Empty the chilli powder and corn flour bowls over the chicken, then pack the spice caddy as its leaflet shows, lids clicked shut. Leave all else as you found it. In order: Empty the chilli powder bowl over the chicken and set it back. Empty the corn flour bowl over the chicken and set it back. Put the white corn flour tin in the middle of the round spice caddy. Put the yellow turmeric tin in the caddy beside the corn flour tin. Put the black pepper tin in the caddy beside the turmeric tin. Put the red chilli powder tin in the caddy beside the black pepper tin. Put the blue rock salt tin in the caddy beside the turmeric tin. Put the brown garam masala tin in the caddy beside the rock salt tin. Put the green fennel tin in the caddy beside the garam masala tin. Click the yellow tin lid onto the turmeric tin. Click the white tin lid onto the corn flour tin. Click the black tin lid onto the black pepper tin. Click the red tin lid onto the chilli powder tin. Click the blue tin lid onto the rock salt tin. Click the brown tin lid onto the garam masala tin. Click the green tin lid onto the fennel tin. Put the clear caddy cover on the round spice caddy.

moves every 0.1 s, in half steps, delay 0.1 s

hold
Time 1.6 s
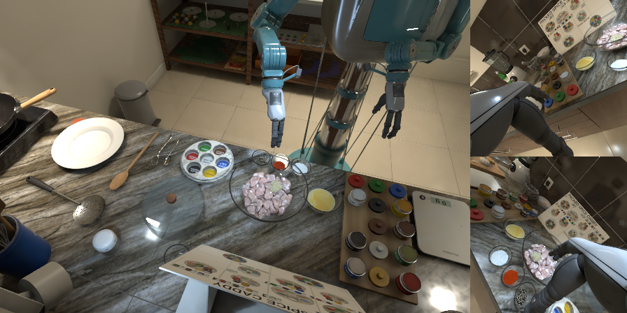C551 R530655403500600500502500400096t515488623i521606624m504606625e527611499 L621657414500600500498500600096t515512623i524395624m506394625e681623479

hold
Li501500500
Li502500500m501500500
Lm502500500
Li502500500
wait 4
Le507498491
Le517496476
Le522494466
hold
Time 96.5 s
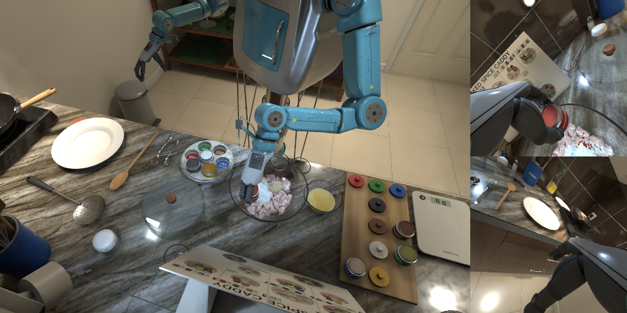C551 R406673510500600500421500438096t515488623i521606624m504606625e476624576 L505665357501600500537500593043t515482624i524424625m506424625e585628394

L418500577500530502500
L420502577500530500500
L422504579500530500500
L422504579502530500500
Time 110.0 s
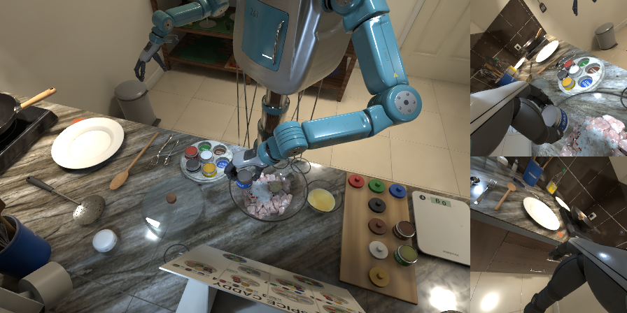C551 R406673510500600500421500438096t515488623i521606624m504606625e476624576 L504665367500600500598500479043t515481624i524423626m506422625e594612380

L473498545500538500500
L473498545502538500500
L472500547502538500500
L470500549500538500500
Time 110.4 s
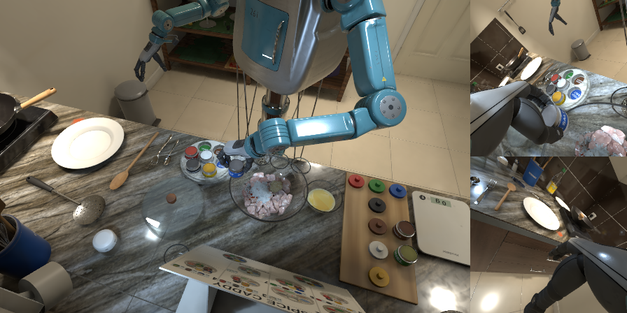C551 R406673510500600500421500438096t515488623i521606624m504606625e476624576 L498665377500600500588500452043t515481624i524423626m506422625e586615379

L470500549500538500500
L472502551500538500500
L474506553500538500500
L474512553500540500500
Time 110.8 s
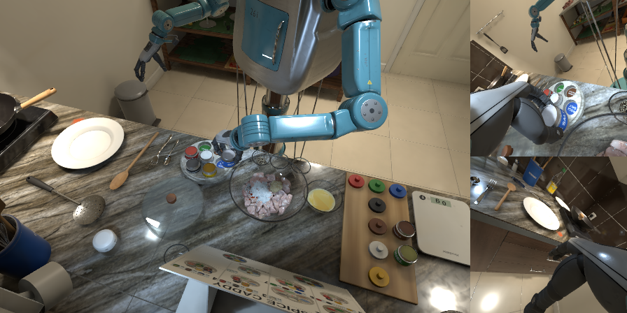C551 R406673510500600500421500438096t515488623i521606624m504606625e476624576 L492665388500600500571500429043t515481624i524423626m506422625e575617380

L474522551500540500500
L477532546500538500500
L484540532500532500500
L492542517500526500500
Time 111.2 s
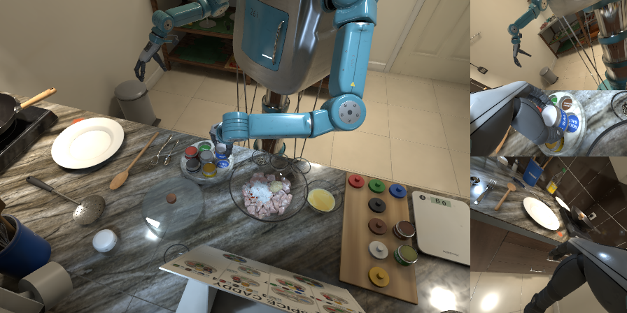C551 R406673510500600500421500438096t515488623i521606624m504606625e476624576 L487671398500600500548500412043t515481624i524423626m506422625e564619384

L497528508500514500500
hold
hold
hold
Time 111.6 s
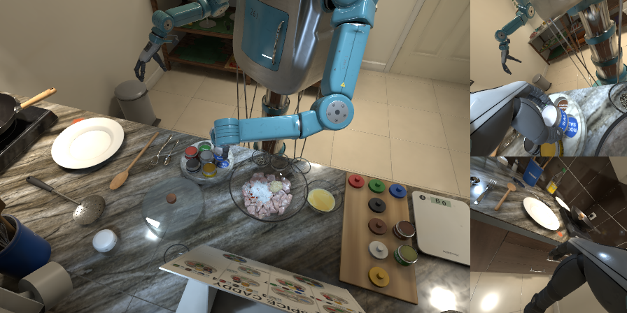C551 R406673510500600500421500438096t515488623i521606624m504606625e476624576 L486676399500600500540500408043t515481624i524423626m506422625e562620385

hold
L502520498
L504540498
L504546498
L502542498
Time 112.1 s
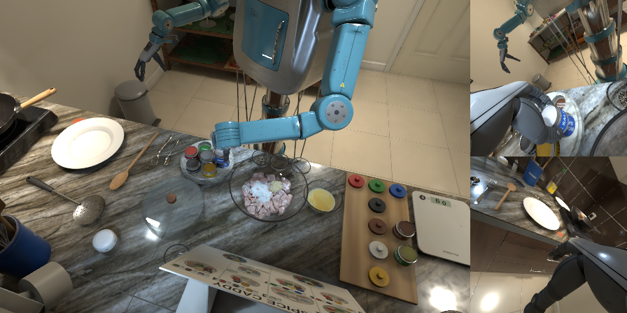C551 R406673510500600500421500438096t515488623i521606624m504606625e476624576 L487681399500600500540500408043t515481624i524423626m506422625e562622387

L500536500
L500530502
L500518500
L500506500
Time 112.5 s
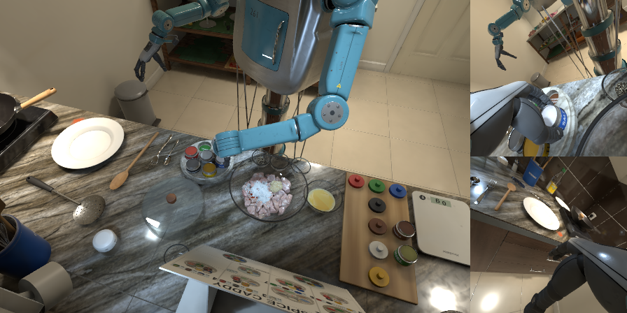C551 R406673510500600500421500438096t515488623i521606624m504606625e476624576 L487688399500600500540500408043t515481624i524423626m506422625e560623389

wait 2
Lt501492499i500504499m500504499
L500498500t499500500i500501500m500501500
Lt500501500i500499500m500499500
Lt500501500i500498500m500498500
Lt500501500i500497500m500498500
Lt500501500m500498500
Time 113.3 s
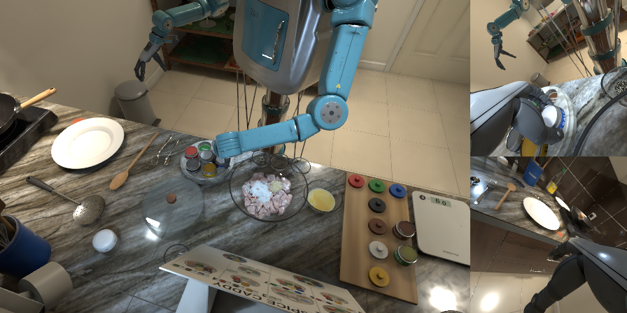C551 R406673510500600500421500438096t515488623i521606624m504606625e476624576 L487688399500600500540500408048t515484624i524421626m506420625e560623389

Lm500499500
L500488500m500501500
L500466500t500502500
L502448496500492500500t500507500i500496500m500496500
L507442493500476500500
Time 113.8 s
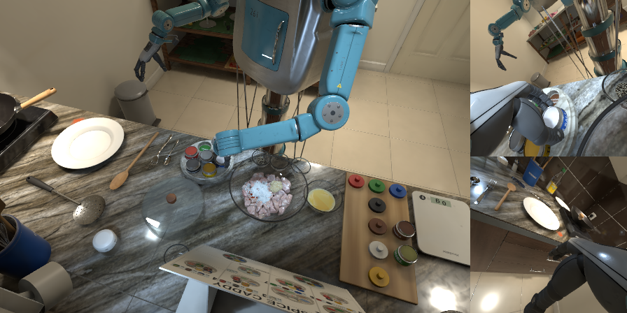C551 R406673510500600500421500438096t515488623i521606624m504606625e476624576 L487683399500600500541500409050t515485624i524420626m506420625e563622387

L516448488500466500500
L525456479500460500500
L532468471502460500500
L534478468502460500500
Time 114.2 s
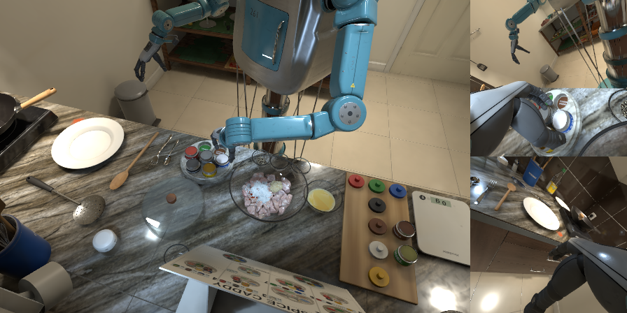C551 R406673510500600500421500438096t515488623i521606624m504606625e476624576 L491673396500600500563500422060t515491624i524416626m506416625e575620383

L536488468500460500500
L538492468500460500500
L538496468500462500500
L536498470500462500500
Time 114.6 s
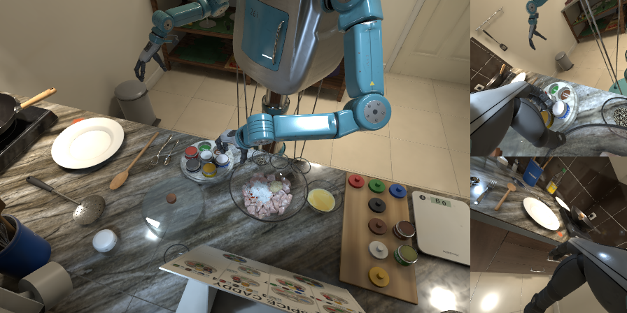C551 R406673510500600500421500438096t515488623i521606624m504606625e476624576 L499670389500600500582500443060t515491624i524416626m506416625e589617382

L536500470500460500500
L538500472500460500500
L538500472500460500500
L536500472500462500500
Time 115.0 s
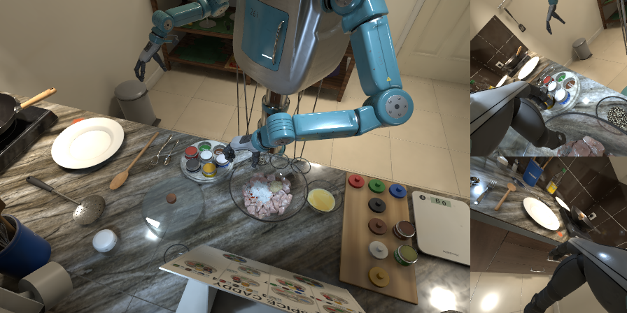C551 R406673510500600500421500438096t515488623i521606624m504606625e476624576 L507670383500600500595500470060t515491624i524416626m506416625e600614383

L534500472500462500500
L535500474500460500500
L535502474500460500500
L535502476500460500500
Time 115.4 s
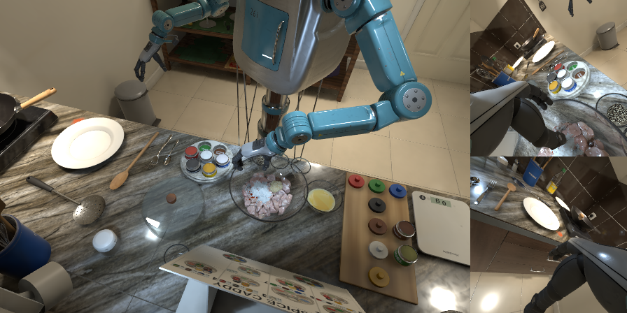C551 R406673510500600500421500438096t515488623i521606624m504606625e476624576 L514670377500600500600500498060t515491624i524416626m506416625e609611386

L535500474500460500500
L535500476500460500500
L535500476500460500500
L535500476498460498500
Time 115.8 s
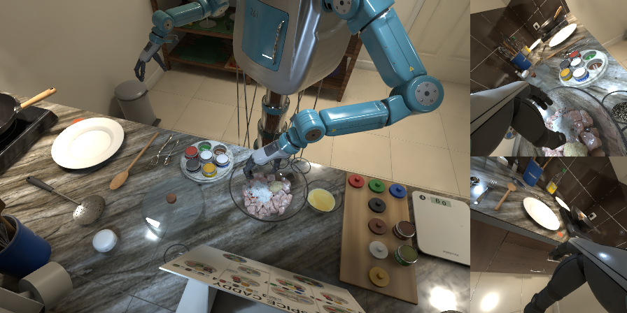C551 R406673510500600500421500438096t515488623i521606624m504606625e476624576 L521670372499600501596500527060t515491624i524416626m506416625e616610390

L537500476498460498500
L535502478500462500500
L535502478500462500500
L537500478500460500500
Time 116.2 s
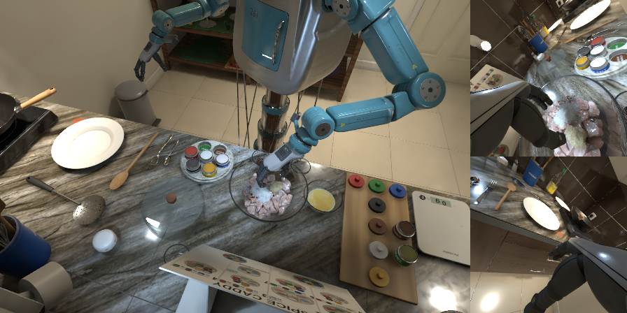C551 R406673510500600500421500438096t515488623i521606624m504606625e476624576 L529670367500600501584500554060t515491624i524416626m506416625e620613398

L537500478498460500500
L537500478498460498500
L535500480500460498500
L537500480500460500500
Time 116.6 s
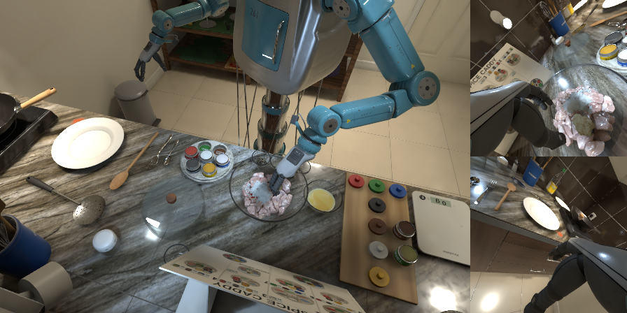C551 R406673510500600500421500438096t515488623i521606624m504606625e476624576 L537670362500600500565500576060t515491624i524416626m506416625e622617406

L537500478500460500500
L537500478500462498500
L539502480500462498500
L539502480498460498500
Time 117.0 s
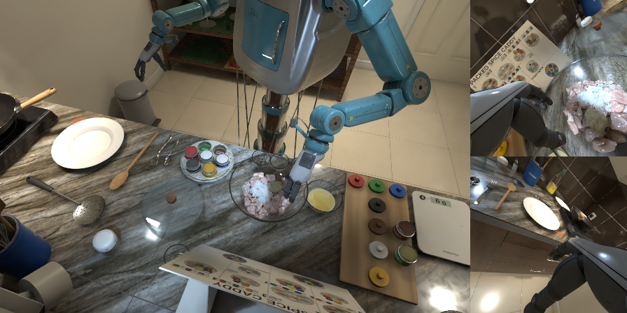C551 R406673510500600500421500438096t515488623i521606624m504606625e476624576 L545670358500600501541499591060t515491624i524416626m506416625e621622412

L539500480498460500500
L539500480500460500500
L541500481500460500500
L543500481500460498500
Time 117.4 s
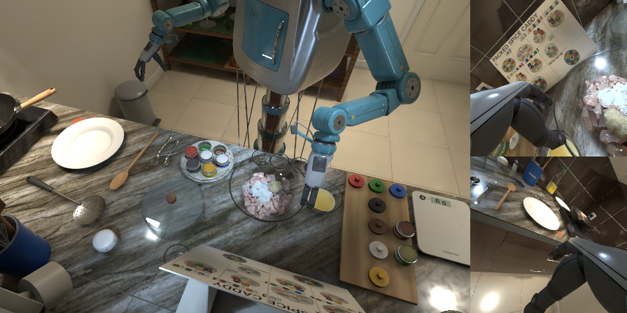C551 R406673510500600500421500438096t515488623i521606624m504606625e476624576 L553670354499600500512500599060t515491624i524416626m506416625e619626417

L543500481500460498500
L543500481500462498500
L545500481498462500500
L545500481498460500500
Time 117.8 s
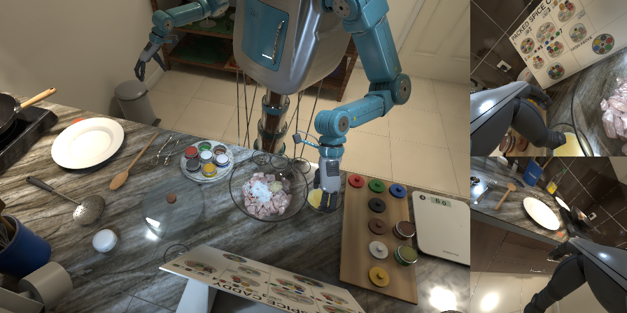C551 R406673510500600500421500438096t515488623i521606624m504606625e476624576 L562670350500600501484499599060t515491624i524416626m506416625e616629420

L544502483500460498500
L547500481500460498500e486508496
L551500480500460500500
L557502480500460500500
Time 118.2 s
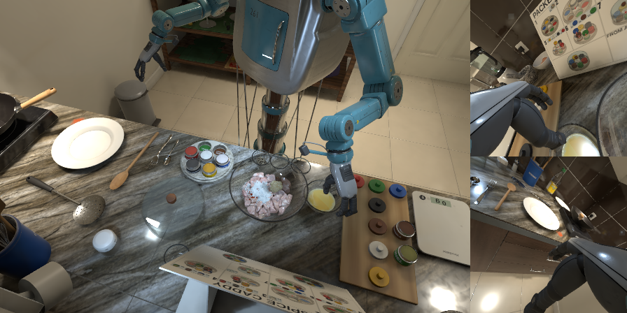C551 R406673510500600500421500438096t515488623i521606624m504606625e476624576 L572670346500600500455500590060t515491624i524416626m506416625e612631420

L561502481500460498500
L563502479500462498500
L569502478500468500500
L579504477500482500500
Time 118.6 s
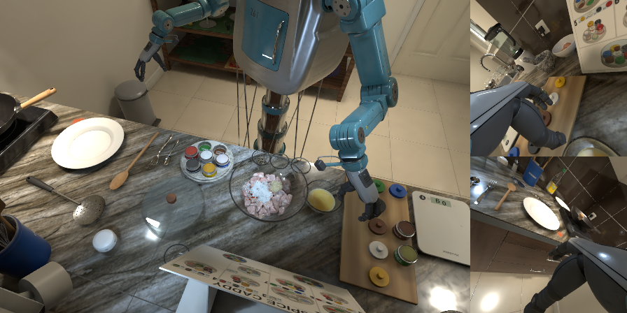C551 R406673510500600500421500438096t515488623i521606624m504606625e476624576 L585671341500600501432499573060t515491624i524416626m506416625e611632420

L594506475498492498500e538480504
L606506474498498498500e545474507
L609510477e543474511
L611516481e537474512
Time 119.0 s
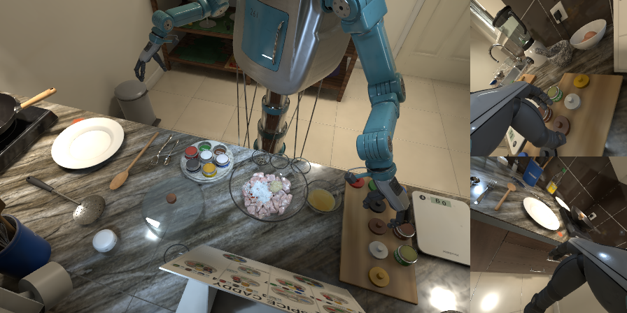C551 R406673510500600500421500438096t515488623i521606624m504606625e476624576 L606672336500600500428500569060t515491624i524416626m506416625e619627421

L594522485
L566528490
L535526496
L514514500
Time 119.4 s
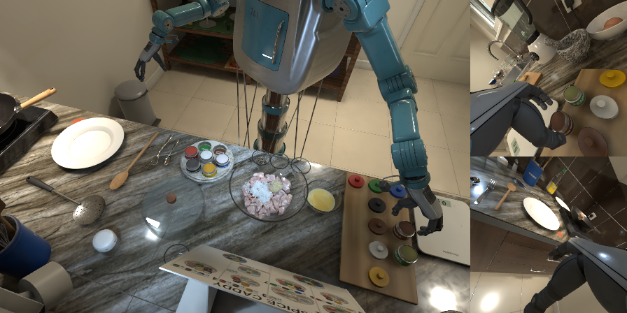C551 R406673510500600500421500438096t515488623i521606624m504606625e476624576 L623677333500600500428500569060t515491624i524416626m506416625e622624422

hold
hold
hold
hold
L498518500
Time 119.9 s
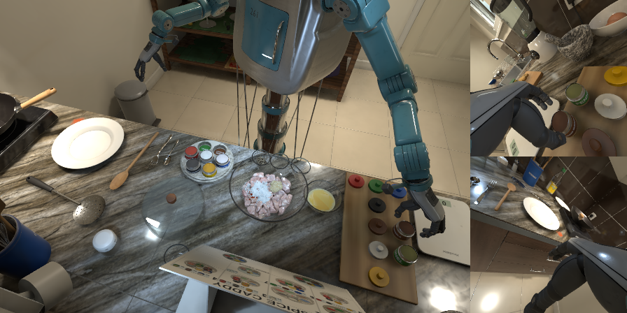C551 R406673510500600500421500438096t515488623i521606624m504606625e476624576 L624678334500600500428500569060t515491624i524416626m506416625e622624423

L498536500
L500544500
L500538500
L500522500
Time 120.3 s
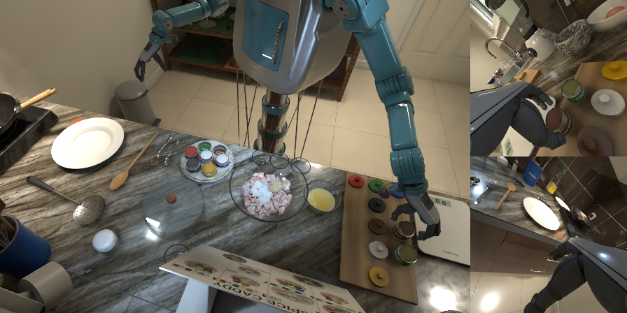C551 R406673510500600500421500438096t515488623i521606624m504606625e476624576 L624685333500600500428500569060t515491624i524416626m506416625e620626422

L500508500
hold
Lt500496500i500503500m500503500
Lt500490500i500508500m500508500
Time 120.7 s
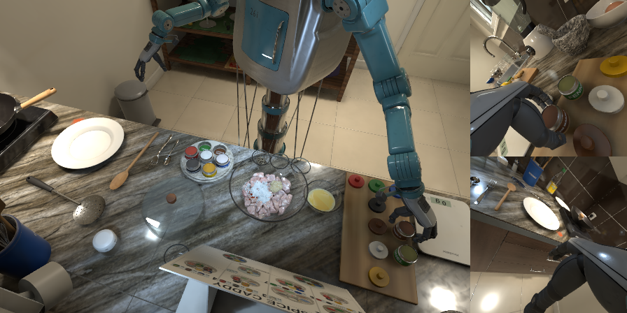C551 R406673510500600500421500438096t515488623i521606624m504606625e476624576 L624687333500600500428500569059t515490624i524416626m506416625e619627422

Lt500497500i500504500m500505500
Lt501495500m500502500
Lt500499500i500503500m500502500
Lt500496500i500505500m500505500
Lt500501500i500506500
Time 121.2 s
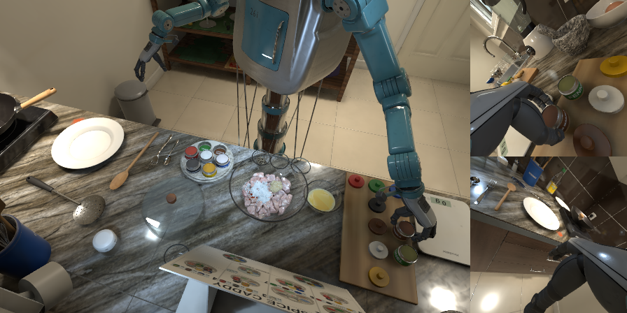C551 R406673510500600500421500438096t515488623i521606624m504606625e476624576 L624687333500600500428500569046t515484625i524423626m506423625e619627422

Li499500500m500501500
Lt501493499i499503499m500501499
Lt501486498i499505499m500503499
Lt501482497i500508498m500506498
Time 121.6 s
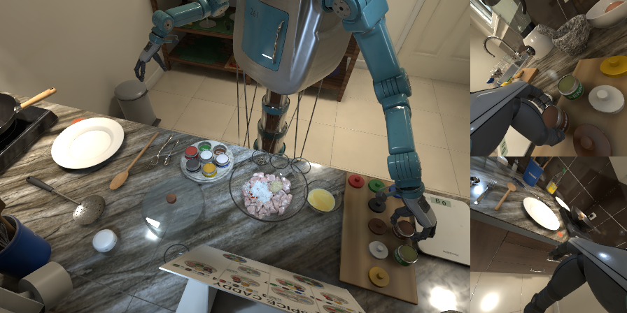C551 R406673510500600500421500438096t515488623i521606624m504606625e476624576 L624687333500600500428500569044t515483624i524424625m506424625e619627422

hold
Lt501484497i499509498m500508498
L500500500i499509499
hold
